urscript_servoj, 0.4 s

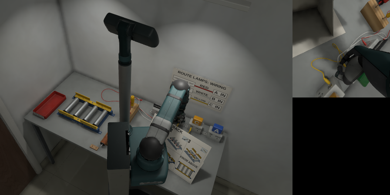R joints -59 65 84 30 -99, 365 430 113, 56 -23 -80, -74 31 -60, 0, tips 18 35 107, 19 56 108, 7 45 63. Torso joints 824. Base. Camera -86 -544 1473, 12 67 -73, 99 -10 7
servoj([-1.0218, 1.1388, 1.4748, 0.5248, -1.7220])
rq_move(255)
set_thumb([0.018, 0.035, 0.107])
set_index([0.019, 0.056, 0.108])
set_middle([0.007, 0.045, 0.063])
set_torso([0.824])
set_base([0.000, 0.000, 0.0000])

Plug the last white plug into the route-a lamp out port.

servoj([-1.0026, 1.1322, 1.4902, 0.5167, -1.7186])
set_thumb([0.018, 0.046, 0.102])
set_index([0.022, 0.042, 0.098])
set_base([0.004, 0.000, 0.0088])
